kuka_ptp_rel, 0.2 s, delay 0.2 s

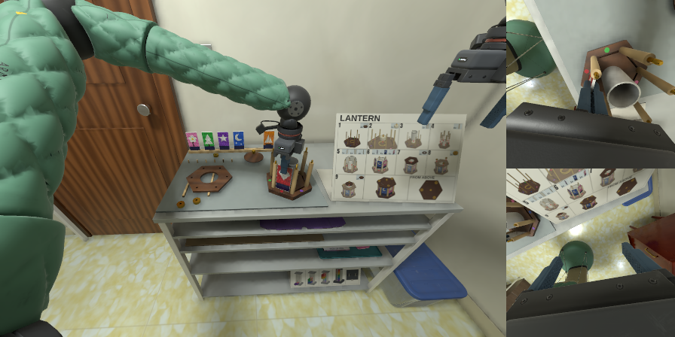R joints 128 67 -96 120 -62 107 -124, 561 -356 320, 0 0 -100, 0 -100 0, 110. L joints 124 26 -114 119 113 -70 -27, 607 -17 118, 0 0 -100, 95 -33 0, 3. Torso joints 452. Base. Camera 147 11 447, 80 13 -59, 16 -99 0

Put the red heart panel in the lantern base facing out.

L: PTP_REL {A1 -0.02, A2 -0.01, A3 -0.01, A4 0.01, A5 -0.05, A6 0.03, A7 0.02}
L: GRIP(12.9)
